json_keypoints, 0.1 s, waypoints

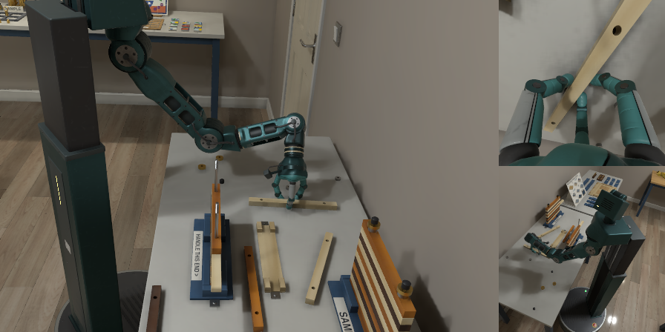R 422 -357 17, 0 0 -100, 61 79 0, 29, tips 0 -24 153, 20 11 153, -19 11 153. Base. Camera -486 -1252 864, 55 67 -50, 79 -61 6
{"arm": {"points": [422.4, -356.7, 136.8, 407.2, -376.3, 16.9, 437.4, -337.2, 16.8], "thumb": [0.0, -23.9, 153.5], "index": [19.6, 11.3, 153.3], "middle": [-19.5, 11.3, 153.3]}, "base": [0.0, 0.0, 0.000]}

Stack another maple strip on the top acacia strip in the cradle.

{"arm": {"points": [422.0, -357.0, 136.4, 412.9, -368.2, 16.4, 430.7, -345.8, 16.4], "thumb": [0.0, -9.9, 145.5], "index": [2.6, 1.3, 142.3], "middle": [-3.5, 2.2, 142.3]}, "base": [-0.5, 0.0, -0.001]}
